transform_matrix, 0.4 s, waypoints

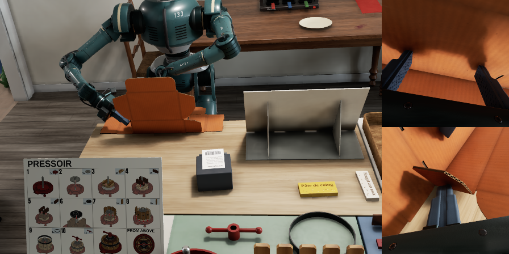R 514 -142 50, 26 78 -57, 17 55 82, 0. L 467 10 18, 56 0 -83, -1 100 0, 90. Base. Camera 2120 410 1021, -84 -15 -52, -11 99 -9
right matrix: -0.952 0.169 0.256 0.514 0.306 0.547 0.779 -0.142 -0.009 0.820 -0.573 0.050; gripper: 0.000
left matrix: -0.831 -0.005 0.556 0.467 -0.004 1.000 0.003 0.010 -0.556 0.001 -0.831 0.018; gripper: 0.090
base: 0.000 0.000 0.000

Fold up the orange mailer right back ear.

right matrix: -0.953 0.169 0.250 0.498 0.302 0.548 0.780 -0.110 -0.005 0.819 -0.573 0.052
left matrix: -0.909 -0.005 0.417 0.468 -0.004 1.000 0.002 0.011 -0.417 0.000 -0.909 0.008
